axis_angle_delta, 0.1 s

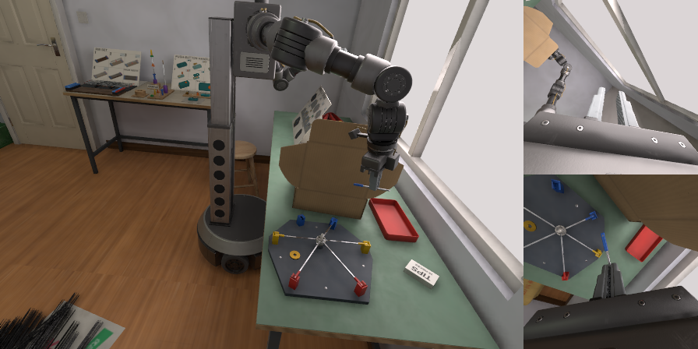R 439 -689 1001, 19 12 -97, 62 75 22, 3. L 468 153 1248, 37 -89 27, 50 43 75, 22. Base. Camera 121 -1331 1395, -1 85 -52, 100 5 7

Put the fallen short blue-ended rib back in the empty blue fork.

right position: -4.8 -0.1 -4.4; rotation: 0.35 0.63 -0.69 10.1; gripper: 0.0
left position: 0.0 0.0 0.0; rotation: -0.37 -0.91 0.18 0.1
base: 0.0 0.0 0.0
